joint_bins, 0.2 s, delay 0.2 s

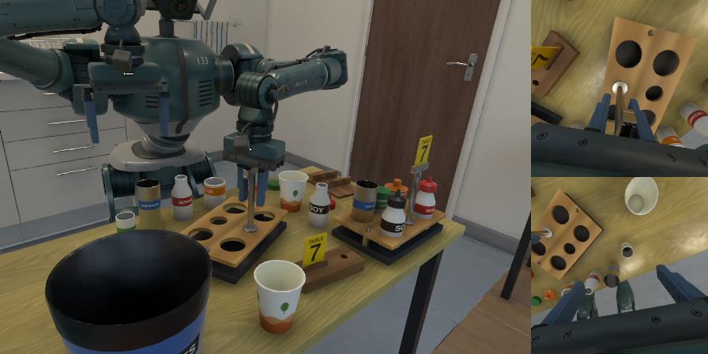R joints 120 49 -95 115 -65 97 -112, 372 -181 966, 0 0 -100, 0 -100 0, 110. L joints 100 15 -98 85 100 -85 11, 478 19 842, 0 0 -100, -84 -54 0, 28. Torso joints 246. Base. Camera 1054 -315 1155, -78 49 -37, 52 86 5

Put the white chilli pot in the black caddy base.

123 107 128 140 126 113 164 162 138 128 137 123 136 114 125 65 128 128 128 128
